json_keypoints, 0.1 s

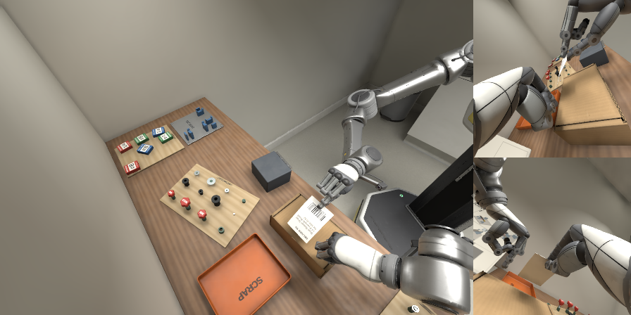R 806 122 183, 79 39 -47, 42 21 88, 0, tips 17 43 134, 18 55 135, 7 48 67, -11 46 60. L 829 227 122, 27 -26 -93, -68 64 -37, 0, tips 23 -48 86, 19 -52 134, 7 -47 81, -11 -44 72. Base. Camera 1051 384 748, -6 -65 -75, -98 18 -8
{"right": {"points": [710.9, 75.3, 239.6, 801.6, 120.0, 174.3, 810.0, 124.3, 192.0], "thumb": [17.3, 43.1, 133.8], "index": [18.1, 54.6, 135.3], "middle": [6.9, 48.4, 67.4], "ring": [-10.9, 46.4, 59.9]}, "left": {"points": [796.1, 258.0, 233.1, 822.1, 233.6, 118.0, 835.6, 220.9, 125.5], "thumb": [22.6, -48.0, 86.4], "index": [18.6, -51.6, 134.5], "middle": [6.9, -47.5, 80.6], "ring": [-11.0, -43.6, 71.6]}, "base": [0.0, 0.0, 0.000]}

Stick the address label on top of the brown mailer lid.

{"right": {"points": [714.5, 84.3, 239.0, 805.0, 129.3, 173.5, 813.6, 133.6, 191.6], "thumb": [17.3, 55.1, 129.9], "index": [20.9, 41.4, 129.9], "middle": [6.9, 48.4, 67.8], "ring": [-10.9, 46.3, 60.2]}, "left": {"points": [796.1, 257.6, 233.3, 822.0, 233.3, 118.3, 835.5, 220.6, 125.7], "thumb": [22.6, -48.4, 86.9], "index": [18.5, -52.2, 135.1], "middle": [6.3, -47.1, 80.3]}, "base": [0.1, 0.0, 0.001]}
